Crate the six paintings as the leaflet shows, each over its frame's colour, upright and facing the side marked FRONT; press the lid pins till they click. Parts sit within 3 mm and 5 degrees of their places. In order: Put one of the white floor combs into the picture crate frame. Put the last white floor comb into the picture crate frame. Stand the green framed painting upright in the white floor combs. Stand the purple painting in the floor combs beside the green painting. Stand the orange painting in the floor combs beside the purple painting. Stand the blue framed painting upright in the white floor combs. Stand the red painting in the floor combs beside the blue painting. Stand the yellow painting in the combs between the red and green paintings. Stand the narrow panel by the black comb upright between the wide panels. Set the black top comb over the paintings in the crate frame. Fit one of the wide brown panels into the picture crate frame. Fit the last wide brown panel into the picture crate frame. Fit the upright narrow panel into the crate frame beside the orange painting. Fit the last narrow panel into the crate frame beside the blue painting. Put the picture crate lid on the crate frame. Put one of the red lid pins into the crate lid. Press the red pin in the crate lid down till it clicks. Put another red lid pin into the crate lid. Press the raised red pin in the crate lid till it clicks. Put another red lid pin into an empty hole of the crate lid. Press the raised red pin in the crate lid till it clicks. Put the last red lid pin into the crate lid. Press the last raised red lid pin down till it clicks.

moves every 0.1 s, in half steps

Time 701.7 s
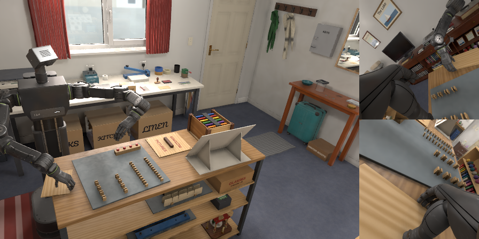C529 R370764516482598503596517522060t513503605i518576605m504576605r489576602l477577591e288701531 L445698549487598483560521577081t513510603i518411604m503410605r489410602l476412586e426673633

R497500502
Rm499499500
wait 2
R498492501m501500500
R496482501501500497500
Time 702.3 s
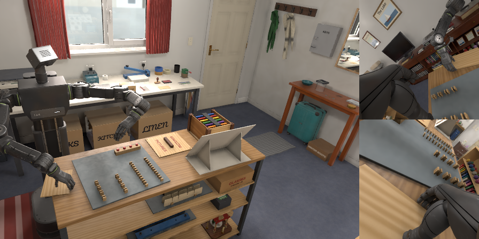C529 R370764516482598503596517522059t513503605i518576605m503575605r489576602l477577591e288700531 L444698549487598483560521577081t513510603i518411604m503410605r489410602l476412586e426673633

R487474502502500492500
R473470503503500486500t500502500i500497500m500497500r500497500l500498501
R454474503504500476500i500498500m500499500
R436478504504500466500t500507500i500496500m500498500r500494500l500495500
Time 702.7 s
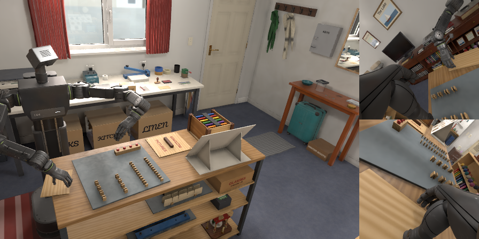C529 R366759517490599504597509522056t513505605i518574605m504574605r490573602l477575592e281699528 L445698549487598483560521577081t513510603i518411604m503410605r489410602l476412586e426673633

R422484505507500460500t500503500i500496500m500496500r500496500e369516483
R415488505508498457500t500504500i500495500m500495500r500495500l499496500
R412492505508498454500t500504500i500495500m500495500r500495500l499496500
R411500506508498454500t500506500i500495500m500495500r500495500l500494500
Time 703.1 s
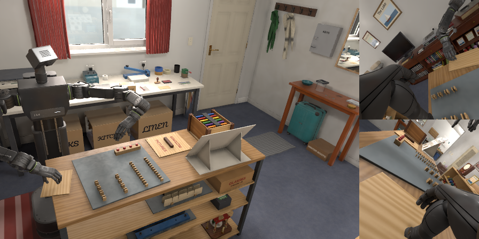C529 R354757517514599507596484523046t513510605i518568605m504569605r490567602l477569592e259703527 L444698549487598483560521577081t513510603i518411604m503410605r489410602l476412586e426673633

R410510504510498453500t500504500i500495500m500495500r500495500l500495500
R410518504510498453500t500506500i500495500m500493500r500495500l500495500
R408524502508498454500i500495500r500495500l500495500
R413530502507500455500t500504500i500495500m500495500r500495500l500495500
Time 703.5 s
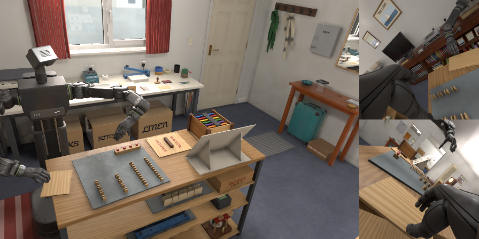C529 R341759518538592512589460523033t513516605i518562605m504562605r490561602l477562592e240712533 L444698549487598483560521577081t513510603i518411604m503410605r489410602l476412586e426673633

R423536503505500461500t500504500i500495500m500496500r500496500
R440542503505500468500t500501500i500499500m500499500
R459544503504500476500t500506499i500498500m500498500
R478542503t500502500e494528520
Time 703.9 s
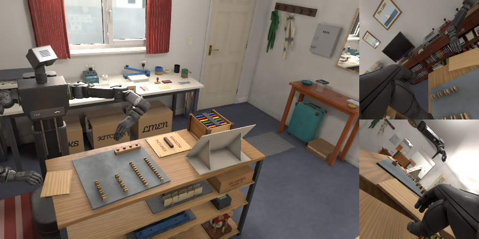C529 R333764519554583514580445522026t513520604i518559605m504559605r490558602l477560592e231721541 L444698549487598484560521577081t513510603i518411604m503410605r489410602l476412586e426673633

R489530502502500492500t500504500i500498500e501514509
Rt500507498i500496499m500497499
Rt499500500i501500500m499500500
Ri500501500
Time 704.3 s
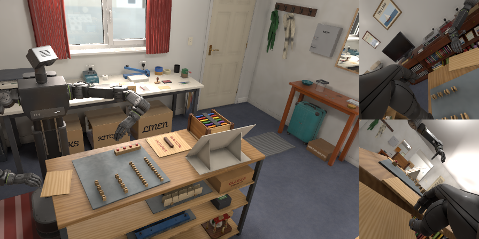C529 R332767519556582515579442521020t513524604i518556605m503557605r490558602l477560592e231723543 L444698549487598484560521577081t513510603i518411604m503410605r489410602l476412586e426673633

Rt500496501
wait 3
R499502503
R501502502
hold
hold
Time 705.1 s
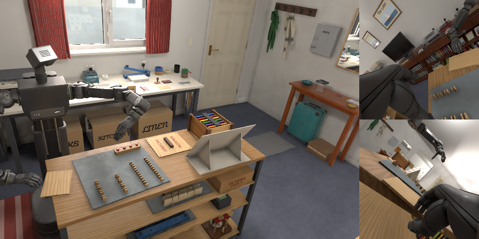C529 R332767519555582515579443521024t513521605i518558605m503558605r490558602l477560592e231724543 L444698549487598484560521577081t513510603i518411604m503410605r489410602l476412586e426673633

hold
R505502504503500491500
R513502506506500480500
R523502509508500468500e527556530
R528504510509500463500e537570543
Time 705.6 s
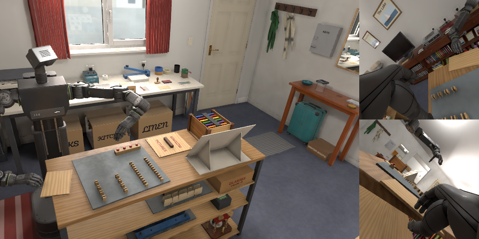C529 R334767520562577517574436520024t513521605i518558605m503558605r490558602l477560592e233728545 L444698549487598484560521577081t513510603i518411604m503410605r489410602l476412586e426673633

R529508512510500460500e546576549
R528510510510502460500e553572549
R525512510510502465500e556564545
R520510509509502470500e551552541
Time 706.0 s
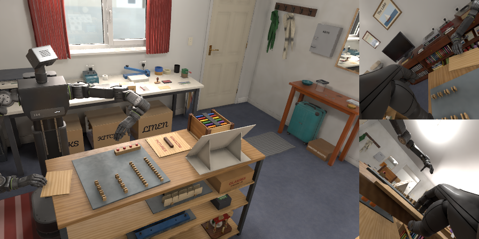C529 R340768521577561521558420516024t513521605i518558605m503558605r490558602l477560592e241739552 L444698549487598484560521577081t513510603i518411604m503410605r489410602l476412586e426673633

R513508506506500480500
hold
hold
hold
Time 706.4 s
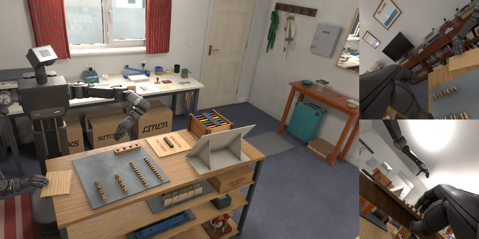C529 R342768522582553522551415514024t513521605i518558605m503558605r490558602l477560592e245744556 L444698549487598484560521577081t513510603i518411604m503410605r489410602l476412586e426673633

R498502501
Rt500503500i500498500m501497500r500497500l500497500
Rt500506500i500496500m501495500r500495500l500495500
Rm500495500r500495500l500495500
Rt500505500i500496500m500495500r500495500l500495500
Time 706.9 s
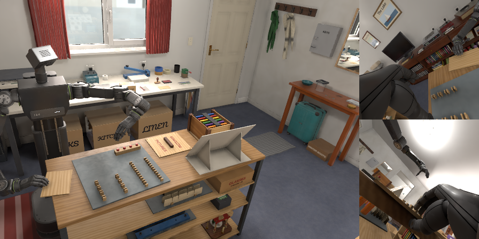C529 R342768522582553522551415514016t513525605i518555605m504554605r490554602l477556592e245744556 L444698549487598484560521577081t513510603i518411604m503410605r489410602l476412586e426673633

Rt500504500i500496500m500495500r500495500l500495500
Rt500504500i500496500m500495500r500495500l500495500
Rt500505500i500496500m500495500r500495500l500495500
Rt500505500i500495500m500500499r500495500l500495500
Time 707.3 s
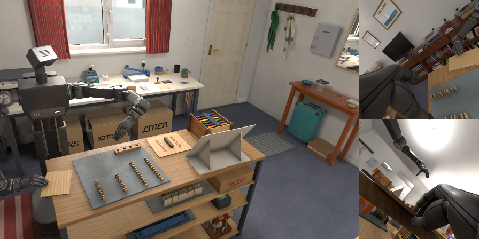C529 R342768522582553522551415514008t513529605i518550605m503550606r490548602l477550592e245744556 L444698549487598483560521577081t513510603i518411604m503410605r489410602l476412586e426673633

Rt500500499i500495500m500500499r500495500l500495500
Rt500504499i500499500m500497499r500499499
Rt500509497i500497498m500495499r500497499
Rt501512496i500496498
Rr500498499
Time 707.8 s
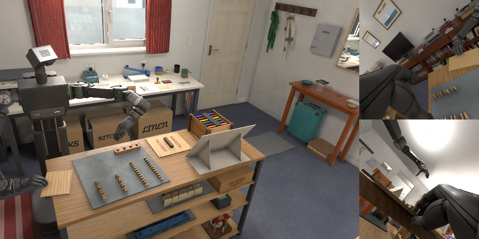C529 R342768522582553522551415514006t513530605i518548605m503549606r489547603l477545592e245744556 L444698549487598483560521577081t513510603i518411604m503410605r489410602l476412586e426673633

Rt501510497r501497499
Rm500495498
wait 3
R501490502498500508500
R504474502497500517500
R509454503494500528500
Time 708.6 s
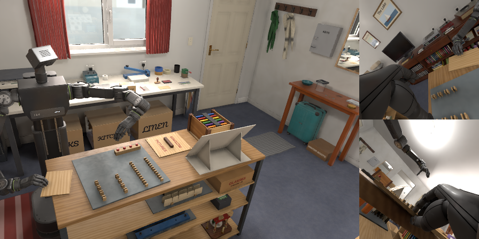C529 R342767522580556522554417515006t513530605i518548605m503549606r490546603l477545592e244743555 L444698549487598484560521577081t513510603i518411604m503410605r489410602l476412586e426673633

R515440505493500533500
R522430507490500540500
R527424509490500543500
R534424511488502544500e494402421
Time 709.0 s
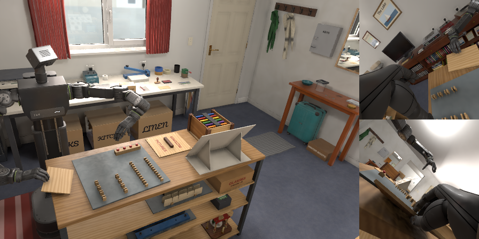C529 R345757523567572519569431519005t513530605i518548605m503548605r490546603l477545592e239734547 L444698549487598484560521577081t513510603i518411604m503410605r489410602l476412586e426673633

R541426511488502544500i499498499
R548430514488502544500
R553434515488500544500
R560440518489500545500
